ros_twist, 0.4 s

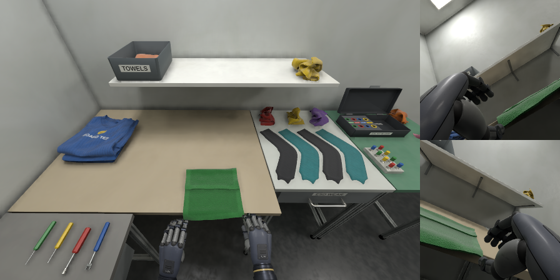R 363 -131 28, 79 15 -59, 61 -13 78, 26, tips 15 26 124, 21 67 125, 4 67 125, -12 67 121, -27 70 110. L 345 94 19, 93 -16 -33, -32 5 -95, 51, tips 15 -14 124, 21 -80 126, 4 -80 125, -13 -80 121, -28 -82 109. Base. Head 0 43. Camera 133 0 666, 73 0 -68, 0 -100 0

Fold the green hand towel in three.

right_twist: {linear: {x: -0.013, y: 0.010, z: -0.044}, angular: {x: -0.41, y: -0.09, z: 0.18}}
right_gripper: {position: 0.026}
right_thumb: {thumb_x: 0.000, thumb_y: 0.000, thumb_z: 0.000}
right_index: {index_x: 0.000, index_y: 0.000, index_z: 0.000}
right_middle: {middle_x: 0.000, middle_y: 0.000, middle_z: 0.000}
right_ring: {ring_x: 0.000, ring_y: 0.000, ring_z: 0.000}
right_little: {little_x: 0.000, little_y: 0.000, little_z: 0.000}
left_twist: {linear: {x: 0.000, y: -0.007, z: -0.037}, angular: {x: 0.00, y: -0.04, z: 0.08}}
left_gripper: {position: 0.051}
left_thumb: {thumb_x: 0.000, thumb_y: 0.000, thumb_z: 0.000}
left_index: {index_x: 0.000, index_y: 0.000, index_z: 0.000}
left_middle: {middle_x: 0.000, middle_y: 0.000, middle_z: 0.000}
left_ring: {ring_x: 0.000, ring_y: 0.000, ring_z: 0.000}
left_little: {little_x: 0.000, little_y: 0.000, little_z: 0.000}
cmd_vel: {linear: {x: 0.000, y: 0.000}, angular: {z: 0.000}}
head: {pan: 0.00, tilt: 0.00}
